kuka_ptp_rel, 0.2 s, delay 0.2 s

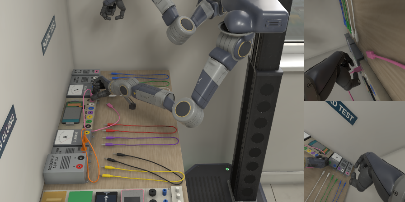R joints -51 88 51 93 -66 -98 -31, 537 -117 340, 0 0 -100, 100 0 0, 6, tips 17 32 106, 18 62 108, 6 43 74, -10 40 66, -21 39 60. L joints 34 47 -84 75 44 -15 -73, 642 21 49, 90 -1 -43, 3 100 4, 11, tips 18 -28 106, 17 -66 108, 6 -43 74, -10 -39 65, -21 -39 59. Torso joints 614. Base. Camera 422 1518 999, -3 -83 -55, -100 3 1

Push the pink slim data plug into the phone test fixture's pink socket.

R: GRIP(6.0)
L: PTP_REL {A1 -0.11, A2 0.71, A3 -0.27, A4 -0.30, A5 0.83, A6 0.22, A7 -0.07}
L: GRIP(11.5)
